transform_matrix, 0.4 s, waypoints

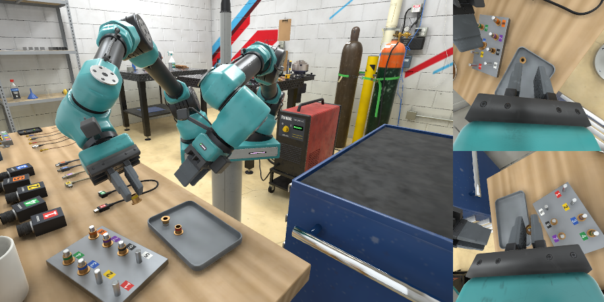R 815 -324 1004, 58 51 -63, 51 -84 -21, 13. L 744 -219 986, -5 -67 -74, -77 50 -40, 25. Camera 1264 -221 1250, -92 16 -37, 17 99 0
right matrix: 0.634 0.507 0.583 0.815 0.199 -0.836 0.511 -0.324 0.747 -0.208 -0.631 1.004; gripper: 0.013
left matrix: -0.640 -0.767 -0.045 0.744 -0.551 0.499 -0.669 -0.219 0.536 -0.403 -0.741 0.986; gripper: 0.025

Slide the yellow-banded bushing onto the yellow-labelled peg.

right matrix: 0.779 0.373 0.504 0.910 0.304 -0.928 0.217 -0.365 0.548 -0.015 -0.836 0.969; gripper: 0.000
left matrix: -0.867 -0.496 0.050 0.755 -0.442 0.719 -0.537 -0.210 0.230 -0.488 -0.842 0.988
